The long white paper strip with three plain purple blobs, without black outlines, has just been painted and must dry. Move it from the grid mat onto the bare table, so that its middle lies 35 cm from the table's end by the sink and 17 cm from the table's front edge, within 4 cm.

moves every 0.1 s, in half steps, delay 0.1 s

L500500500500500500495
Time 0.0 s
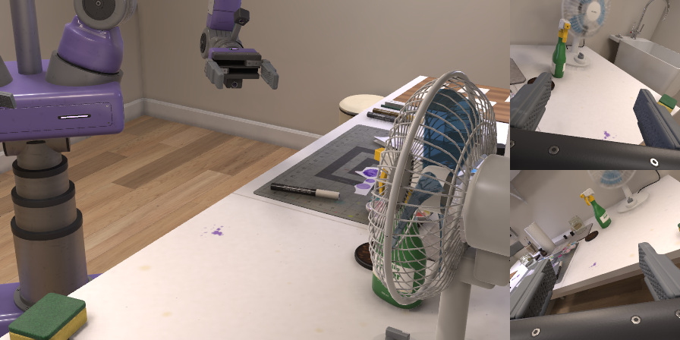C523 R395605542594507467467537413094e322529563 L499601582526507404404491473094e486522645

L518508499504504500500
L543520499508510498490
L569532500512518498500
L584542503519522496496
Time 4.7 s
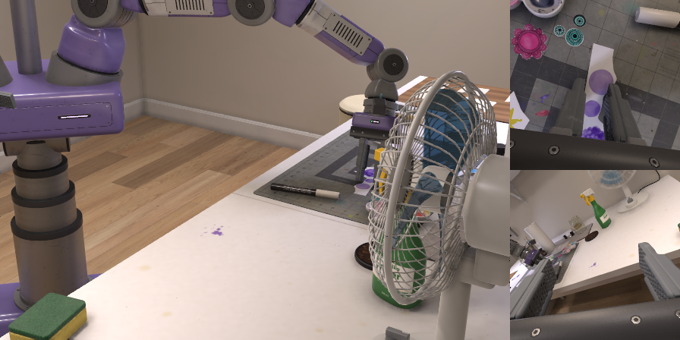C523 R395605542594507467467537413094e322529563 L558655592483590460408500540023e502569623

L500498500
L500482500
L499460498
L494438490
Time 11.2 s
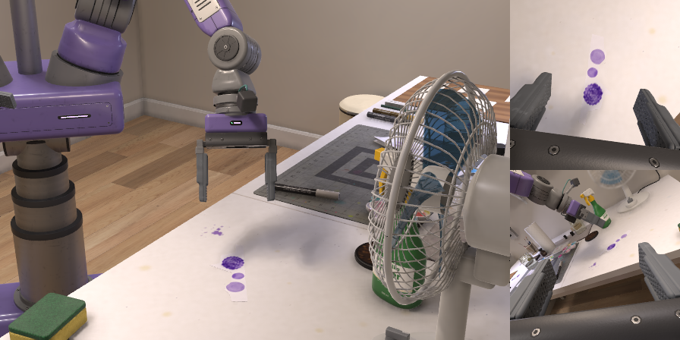C523 R395605542594507467467537413094e322529563 L494628513501589455400500498094e457530586

done
